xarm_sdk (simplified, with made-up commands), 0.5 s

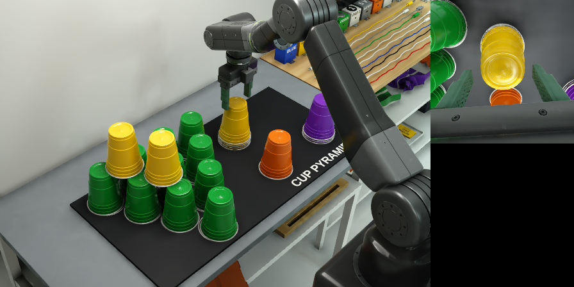R 701 -201 163, 0 0 -100, 0 -100 0, 80. Base. Camera -198 806 1143, 53 -55 -65, -70 -71 2
arm.set_servo_cartesian([701.0, -201.3, 163.5, 179.9, 0.3, 0.1])
arm.set_gripper_position(619)
base.move(0.0, 0.0, 0.0)

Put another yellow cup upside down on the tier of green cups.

arm.set_servo_cartesian([701.3, -201.8, 128.9, 179.9, 0.3, 0.1])
arm.set_gripper_position(572)
